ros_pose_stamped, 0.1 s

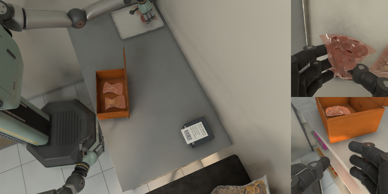R 398 -242 842, 29 85 -43, 95 -30 4, 30, tips 0 -24 144, 23 23 146, 0 23 146, -23 23 146. L 743 493 812, 25 2 -97, -34 94 -7, 17, tips 0 18 144, 23 -23 146, 0 -17 146, -23 -15 146. Base. Camera 617 -489 1929, 4 37 -93, 99 -11 0
right_pose: {position: {x: 0.3978, y: -0.2422, z: 0.8415}, orientation: {x: -0.677, y: -0.508, z: -0.438, w: 0.302}}
right_gripper: {position: 0.0298}
right_thumb: {thumb_x: 0.0000, thumb_y: -0.0241, thumb_z: 0.1442}
right_index: {index_x: 0.0230, index_y: 0.0226, index_z: 0.1464}
right_middle: {middle_x: 0.0000, middle_y: 0.0234, middle_z: 0.1462}
right_ring: {ring_x: -0.0230, ring_y: 0.0231, ring_z: 0.1463}
left_pose: {position: {x: 0.7433, y: 0.4934, z: 0.8122}, orientation: {x: -0.174, y: 0.977, z: -0.011, w: 0.124}}
left_gripper: {position: 0.0169}
left_thumb: {thumb_x: 0.0000, thumb_y: 0.0180, thumb_z: 0.1435}
left_index: {index_x: 0.0230, index_y: -0.0235, index_z: 0.1458}
left_middle: {middle_x: 0.0000, middle_y: -0.0166, middle_z: 0.1462}
left_ring: {ring_x: -0.0230, ring_y: -0.0153, ring_z: 0.1458}
base: {forward: 0.0000, left: 0.0000, turn_left: 0.000}

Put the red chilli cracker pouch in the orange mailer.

right_pose: {position: {x: 0.3980, y: -0.2421, z: 0.8413}, orientation: {x: -0.677, y: -0.508, z: -0.439, w: 0.303}}
right_gripper: {position: 0.0300}
right_thumb: {thumb_x: 0.0000, thumb_y: -0.0245, thumb_z: 0.1444}
right_index: {index_x: 0.0230, index_y: 0.0225, index_z: 0.1464}
right_middle: {middle_x: 0.0000, middle_y: 0.0232, middle_z: 0.1462}
right_ring: {ring_x: -0.0230, ring_y: 0.0232, ring_z: 0.1463}
left_pose: {position: {x: 0.7401, y: 0.4925, z: 0.8410}, orientation: {x: -0.173, y: 0.977, z: -0.011, w: 0.124}}
left_gripper: {position: 0.0164}
left_thumb: {thumb_x: 0.0000, thumb_y: 0.0187, thumb_z: 0.1434}
left_index: {index_x: 0.0230, index_y: -0.0227, index_z: 0.1456}
left_middle: {middle_x: 0.0000, middle_y: -0.0152, middle_z: 0.1460}
left_ring: {ring_x: -0.0230, ring_y: -0.0144, ring_z: 0.1455}
